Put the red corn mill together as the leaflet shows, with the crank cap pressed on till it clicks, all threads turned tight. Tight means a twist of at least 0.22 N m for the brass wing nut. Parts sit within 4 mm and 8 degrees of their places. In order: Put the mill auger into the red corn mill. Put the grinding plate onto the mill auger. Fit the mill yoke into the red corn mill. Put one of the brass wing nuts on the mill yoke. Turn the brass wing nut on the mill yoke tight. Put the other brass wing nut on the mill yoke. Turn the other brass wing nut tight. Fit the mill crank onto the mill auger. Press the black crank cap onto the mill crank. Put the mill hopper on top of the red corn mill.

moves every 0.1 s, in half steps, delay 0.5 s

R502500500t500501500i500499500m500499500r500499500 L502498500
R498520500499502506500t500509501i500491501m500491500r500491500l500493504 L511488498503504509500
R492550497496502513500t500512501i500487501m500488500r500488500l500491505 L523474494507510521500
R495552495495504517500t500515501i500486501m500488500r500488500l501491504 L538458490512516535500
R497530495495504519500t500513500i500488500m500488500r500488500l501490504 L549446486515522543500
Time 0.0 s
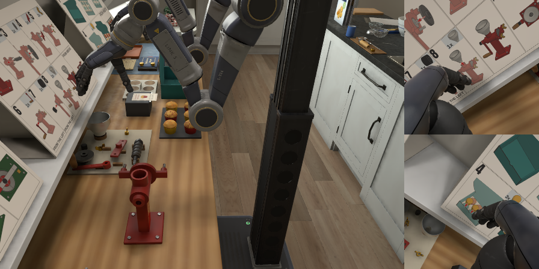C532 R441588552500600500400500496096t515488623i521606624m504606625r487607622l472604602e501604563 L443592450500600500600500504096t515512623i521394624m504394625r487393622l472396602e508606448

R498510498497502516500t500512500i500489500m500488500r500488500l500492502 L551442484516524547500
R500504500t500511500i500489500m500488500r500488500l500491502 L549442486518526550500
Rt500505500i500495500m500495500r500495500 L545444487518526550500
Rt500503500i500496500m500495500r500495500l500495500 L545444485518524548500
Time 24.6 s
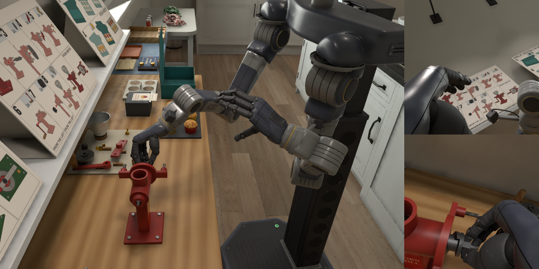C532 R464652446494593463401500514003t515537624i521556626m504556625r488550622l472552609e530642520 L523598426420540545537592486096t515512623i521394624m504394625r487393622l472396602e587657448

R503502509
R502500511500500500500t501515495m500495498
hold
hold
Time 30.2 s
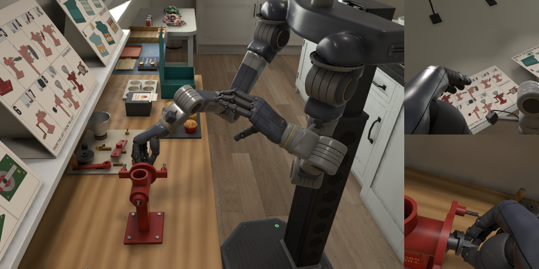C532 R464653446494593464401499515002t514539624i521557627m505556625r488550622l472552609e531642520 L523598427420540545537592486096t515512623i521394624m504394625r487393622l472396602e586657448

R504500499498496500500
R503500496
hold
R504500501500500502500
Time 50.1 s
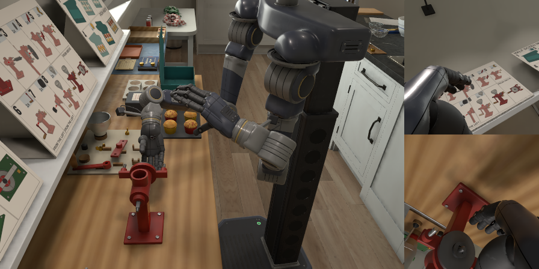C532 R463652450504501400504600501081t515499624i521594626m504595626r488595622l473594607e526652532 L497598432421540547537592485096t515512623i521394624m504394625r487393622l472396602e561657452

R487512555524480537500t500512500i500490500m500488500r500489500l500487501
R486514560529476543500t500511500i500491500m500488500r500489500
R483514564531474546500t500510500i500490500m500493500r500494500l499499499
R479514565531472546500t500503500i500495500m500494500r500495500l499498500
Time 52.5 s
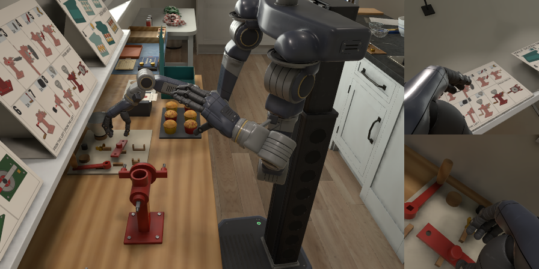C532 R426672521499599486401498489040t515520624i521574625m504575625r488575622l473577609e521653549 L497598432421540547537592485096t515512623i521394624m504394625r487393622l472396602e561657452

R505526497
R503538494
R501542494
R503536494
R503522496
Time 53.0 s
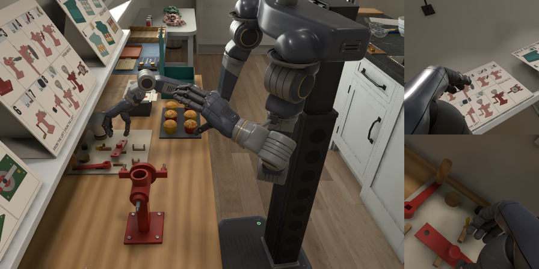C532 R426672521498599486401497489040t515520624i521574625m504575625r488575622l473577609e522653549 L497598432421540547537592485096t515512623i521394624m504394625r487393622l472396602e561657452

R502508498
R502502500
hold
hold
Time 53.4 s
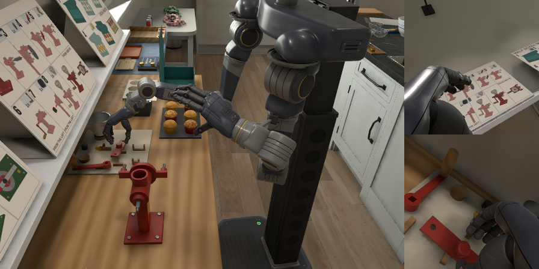C532 R426681520499599486401497489040t515520624i521574625m504575625r488575622l473577609e525654549 L497598432421540547537592485096t515512623i521394624m504394625r487393622l472396602e561657452

hold
hold
R500498500
hold
R500498500
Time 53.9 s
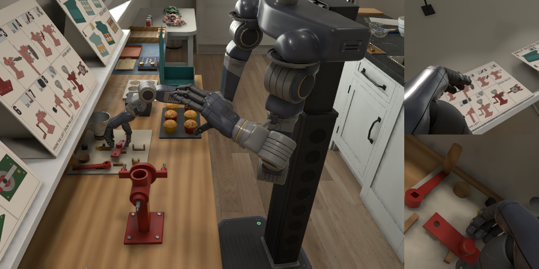C532 R426683520499599486401497489040t515520624i521574625m504574625r488575622l473577609e526655549 L497598432421540547537592485096t515512623i521394624m504394625r487393622l472396602e561657452

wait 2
R502500502t500504500i500496500m500496500r500495500l500496500
R504502503500502500500t500505500i500495500r500494500
Ri500495500m500496500r500494500l500496500
Rt500503500i500495500m500495500r500494500l500495500
Rt500503500i500495500r500494500l500495500
Rt499503500i500495500m500495500r500494500l500495500
Rt499503500i500495500m500495500r500494500l500495500
Rt500504500i500499500m500495500r500494500l500495500
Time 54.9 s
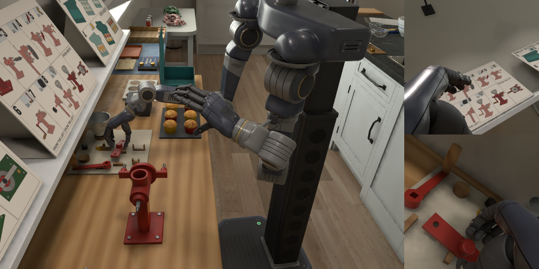C532 R426683520499599486401497490034t515522624i521571625m504572625r488571622l473574609e526654549 L497598432421540547537592485096t515512623i521394624m504394625r487393622l472396602e561657452

Rt500504500i500501500m500495500r500494500l500495500
Rt500499500i500501500m500495500r500494499l500495500
Rm500495500r500494499l500495500
Rt500505499i500497499m500499499r500501500l500497500
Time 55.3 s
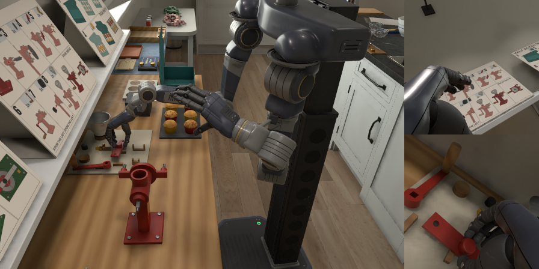C532 R426683520499599486401497490024t515526624i521565625m504566625r488564622l472568609e526655549 L497598432421540547537592485096t515512623i521394624m504394625r487393622l472396602e561657452

Rt501512498i500494499m500499499
Rt501514497i500494499m501499499
Ri500494498m501497498
Rt501514496i499491497m501495498
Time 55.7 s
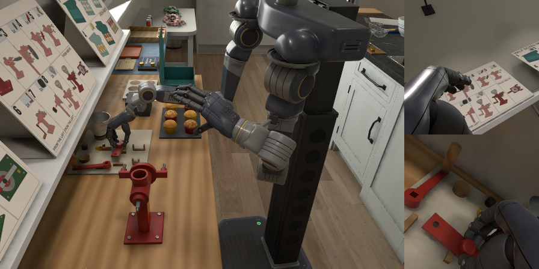C532 R427683520499599486401497490019t515528624i521565626m504561625r488556622l472562609e526655549 L497598432421540547537592485096t515512623i521394624m504394625r487393622l472396602e561657452

Rt502516495i499490497m500494498
hold
Rt502517495i500490497m500494498r500499500l500499500
Ri500489497
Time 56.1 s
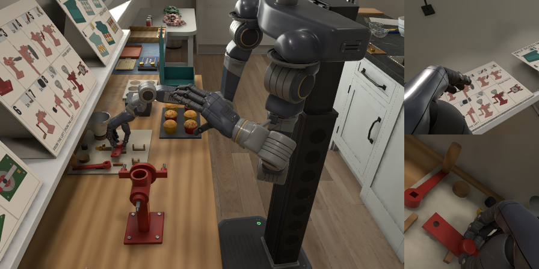C532 R427683520499599486401497490017t515530624i521564626m504561625r488557622l472559609e526655549 L497598432421540547537592485096t515512623i521394624m504394625r487393622l472396602e561657452

hold
hold
R505468497496502497500
R512440492491508490500
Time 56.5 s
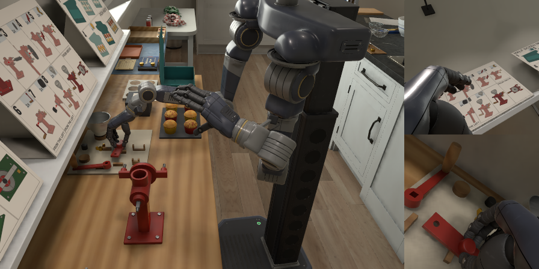C532 R427683520499599486401497490016t515531624i521563625m504560625r488557622l472559609e526655549 L497598432421540547537592485096t515512623i521394624m504394625r487393622l472396602e561657452

R523436469481518481500t502518494
R539450448471528469500t502520493i499487496m500493497
R545460437466532462500t503523492i499486495
R545466435466532462500t503523491i499485494m501492496
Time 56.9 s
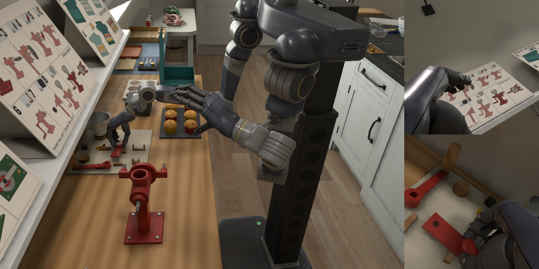C532 R427683520499599486400498491016t515531624i522563626m504560625r488556622l472558609e526655549 L497598432421540547537592485096t515512623i521394624m504394625r487393622l472396602e561657452

R545472435466532462500t503524491i498483494m501491496r500499500l500499500
R545472435466534462500
R547474435466534462500
R545474435464532461500
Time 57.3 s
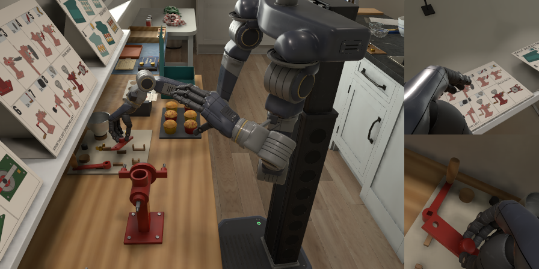C532 R433671511512594469401515505015t515531624i522564626m503560625r488556622l472558609e521653547 L497598432421540547537592485096t515512623i521394624m504394625r487393622l472396602e561657452

R545476437464532461500
R543478438466532462500
R540480442466530460500
R537482447464530460500
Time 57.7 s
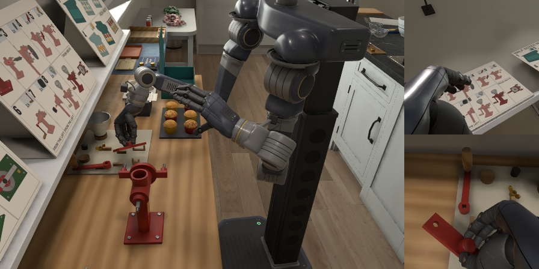C532 R443665495526577441413545521015t515532624i521564626m503560625r488555622l472557609e519652543 L497598432421540547537592485096t515512623i521394624m504394625r487393622l472396602e561657452

R535486449464530460500
R533486451466530460500
R531486450466530460500
R527486450466530462500
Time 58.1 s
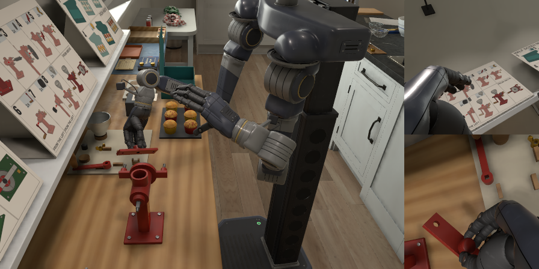C532 R453659480527550418436573524015t515532624i520564626m503560625r488555622l472557609e521652539 L497598432421540547537592485096t515512623i521394624m504394625r487393622l472396602e561657452

R520488463474522471500
R514492478485514483500
R508496491491506492500t501523492m501492497
R504498499
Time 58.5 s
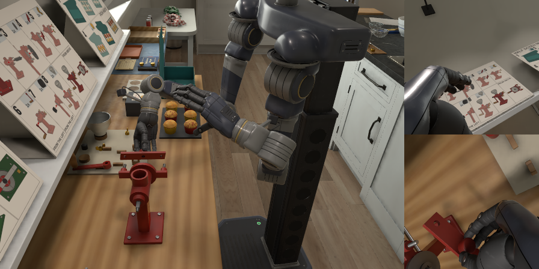C532 R460655468517520403467593513015t515532624i520564626m503560625r488555622l472557609e526653538 L497598432421540547537592485096t515512623i521394624m504394625r487393622l472396602e561657452

R502498502500500500500
hold
hold
R503498494
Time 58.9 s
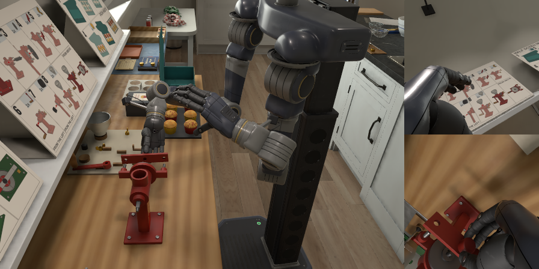C532 R463652460504501400486599500015t516532624i520564626m503560625r488555622l472557609e531655539 L497598432421540547537592485096t515512623i521394624m504394625r487393622l472396602e561657452

R504498488502500502500
R505496483504500503500
R505496481504500503500
R505496485504500503500
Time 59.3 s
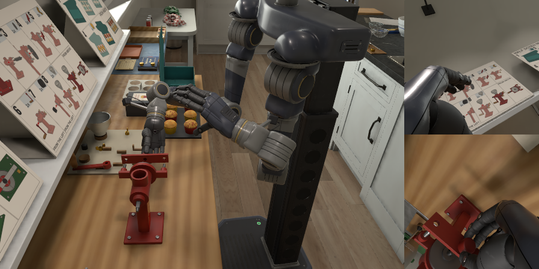C532 R463652460504501400487599500015t515532624i520564626m504560625r488555622l472557609e532655539 L497598432421540547537592485096t515512623i521394624m504394625r487393622l472396602e561657452

R504496490
hold
hold
hold
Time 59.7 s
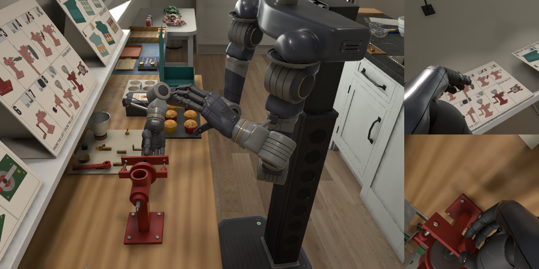C532 R463652457504503400485599502015t515532624i520564626m504560625r488555622l472557609e531654538 L497598432421540547537592485096t515512623i521394624m504394625r487393622l472396602e561657452

hold
hold
R502500502
hold
hold
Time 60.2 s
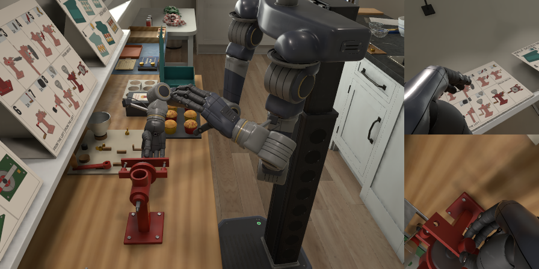C532 R464652455504504400485599503015t515532624i520564626m504560625r488555622l472557609e530654537 L497598432421540547537592485096t515512623i521394624m504394625r487393622l472396602e561657452

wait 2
R502496500
R500496498502498500500
R501496494
R501498492500500500500
R504498490
R504498490
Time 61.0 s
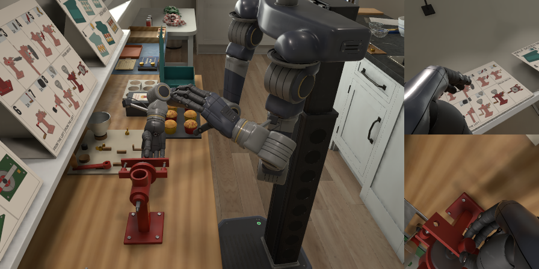C532 R464652455504504400485599503015t515532624i520564626m504560625r488555622l472557609e531654537 L497598432421540547537592485096t515512623i521394624m504394625r487393622l472396602e561657452

R504498490
R504498490t501523491i500481493
R502496490
R501496492
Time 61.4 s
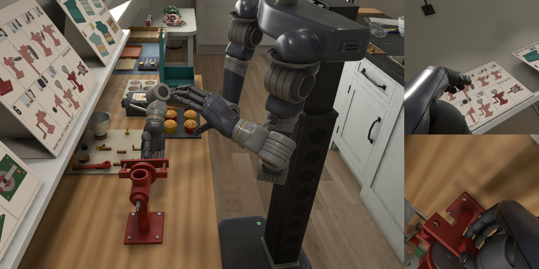C532 R464652453505505400485599504015t515532624i520564626m504560625r488555622l472557609e530654536 L497598432421540547537592485096t515512623i521394624m504394625r487393622l472396602e561657452

R503498492
R504498490
R502498490
R501498492
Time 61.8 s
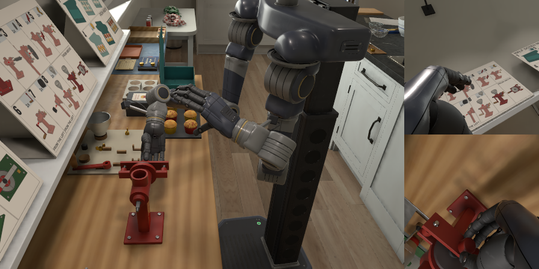C532 R464652451505505400485599504014t515532624i522564626m504560625r488555622l472557609e529654536 L497598432421540547537592485096t515512623i521394624m504394625r487393622l472396602e561657452

R503498492
R503498492
hold
hold
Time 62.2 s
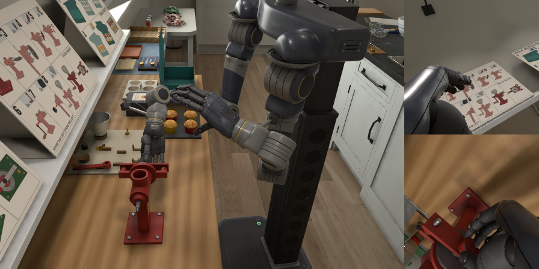C532 R464652449505505400485599504014t515532624i522564626m504560626r488555622l472557609e529653535 L497598432421540547537592485096t515512623i521394624m504394625r487393622l472396602e561657452

hold
R502498500t501517494i498486495m501494498
Rt500506499i499495499m500498500
Rt500499500i500501500m500501500r500501500l500501500
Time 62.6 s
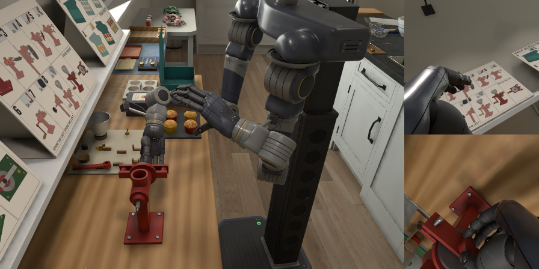C532 R464652447505505400485599504014t515532624i522564626m504560626r488555622l472557609e528653534 L497598432421540547537592485096t515512623i521394624m504394625r487393622l472396602e561657452

Rt500498500i501502500m500502500r500503500l500503500
Rt500497500i501503500m500503500r500504500l500504500
R502498502t500496500i500503500m500504500r500505500l500505500
R501498516t500492500i499507499m500510499r500514500l500510500
R501498533m500511499l500509500
R500498547i499502499m500506499l501509500
R499498553i500499500m501500500l500506500
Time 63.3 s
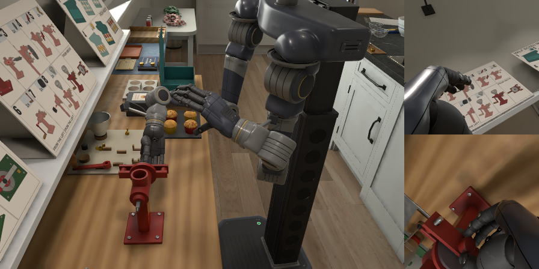C532 R464652447505505400485599504020t515530624i522567626m504563626r488558622l472560609e528653534 L497598432421540547537592485096t515512623i521394624m504394625r487393622l472396602e561657452

R499498542i500498500
R499498528
R502498512
hold
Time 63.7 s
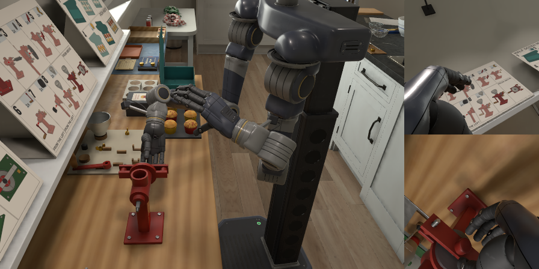C532 R464652451505505400485599504035t515523624i522574625m504573625r488570622l472569609e529653535 L497598432421540547537592485096t515512623i521394624m504394625r487393622l472396602e561657452

hold
hold
hold
Rt500499501i499501501
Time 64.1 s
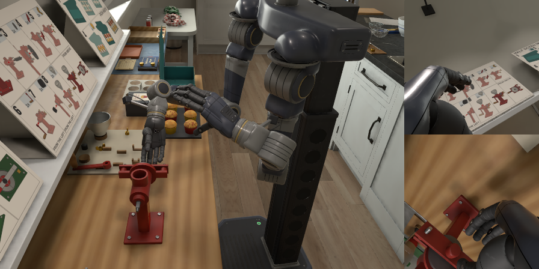C532 R463651459505505400485599504034t514522624i521572625m504571625r488572622l472574609e531654538 L497598432421540547537592485096t515512623i521394624m504394625r487393622l472396602e561657452

Rt500492501i498510502m500492496r500495498l501499500
Rt500480502i496521502m501476477r501478485l503485496
Rt501472499i496525499m501475462r502468463l506469480
Rt501475497i496523496m503485462r502477454l506469462
Rm501496477r501491466l504483458
Rm500498490l501495475
Rm500499494l500500491
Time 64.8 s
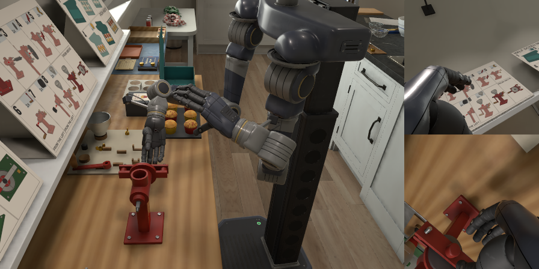C532 R464651459505505400485599504043t514513626i519583628m503560617r488563617l473569609e531654538 L497598432421540547537592485096t515512623i521394624m504394625r487393622l472396602e561657452

Rt500499500r500500498l500500498
Rm500500497r500500498l500500498
Rr500500498
Rr500500498l500500498
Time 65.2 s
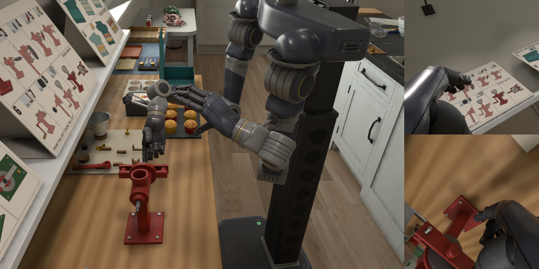C532 R464651459505505400485599504070t515489623i515605624m506544580r490539572l479538567e531654538 L497598432421540547537592485096t515512623i521394624m504394625r487393622l472396602e561657452

R498502514505498505500t500507502i500487502r500501498l500501498
R488508536518494515500t500511502i500482502
R480514561528490525500t500511501i500485501r500501499
R476518581539486533500t500511500i500489500
R472522593545482536500t500509499i500489500
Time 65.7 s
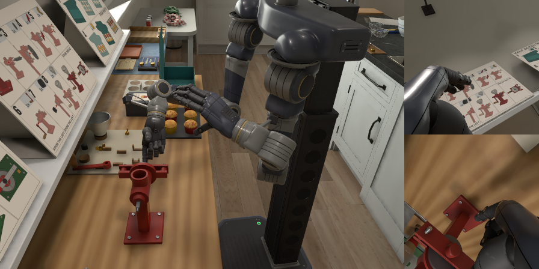C532 R464651459505505400485599504072t515488623i515606624m506543575r490539568l479538562e531654538 L497598432421540547537592485096t515512623i521394624m504394625r487393622l472396602e561657452

R467524598547480532500t500510500i500489500
R464524604548478528500t500511500i500489500
R464524606549476524500t500511500i500489500
R462524605549476522500t500510500i500494500
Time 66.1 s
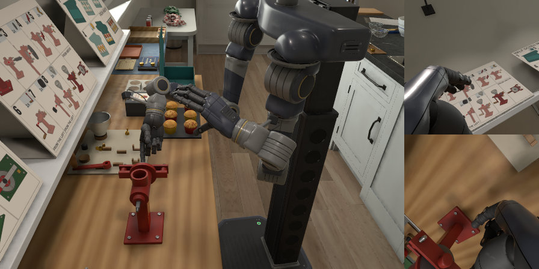C532 R461654466508517402474595515053t515498625i515589626m506543574r490540566l478539560e529654539 L497598432421540547537592485096t515512623i521394624m504394625r487393622l472396602e561657452

R460524605549478522500t500509500i500495500
R458524605549478522500t500500499i500496499
R458522603547478520500t501511497i502485496m500500498r500500498l501500498
R457524600547478520500t500504500i499500500m500501500r501500500l501500500
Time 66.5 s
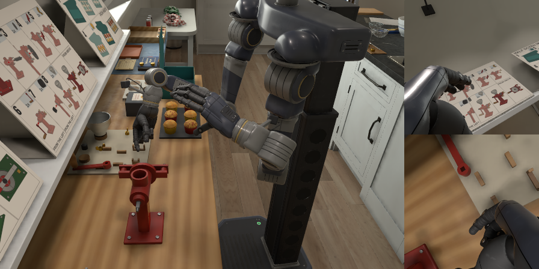C532 R453661491514556418446573541031t515512625i515574626m506543574r490540566l478539560e525653541 L497598432421540547537592485096t515512623i521394624m504394625r487393622l472396602e561657452

R455524600547478522500i499504501m500500501r500500501
R455526598545478522500i499504501m500500501r500500501l500500501
R455526598545478522500t500501500i500502500
R461524587541480519500
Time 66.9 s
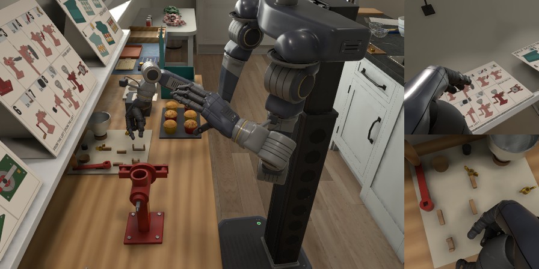C532 R444667515514583446428546552020t515520624i516567625m506543574r490540566l478539560e522653545 L497598432421540547537592485096t515512623i521394624m504394625r487393622l472396602e561657452

R471516562530486513500
R484510534517492509500
R494504513
hold
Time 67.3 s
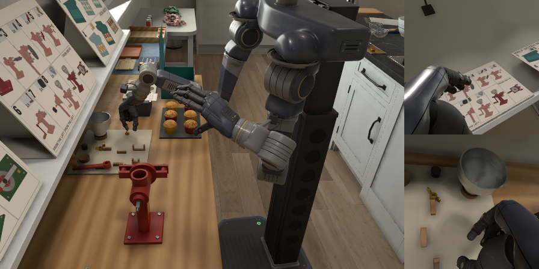C532 R435673535508597475416520550015t515525624i515566625m506544574r490540566l479539560e522653548 L497598432421540547537592485096t515512623i521394624m504394625r487393622l472396602e561657452

hold
hold
hold
R502500498
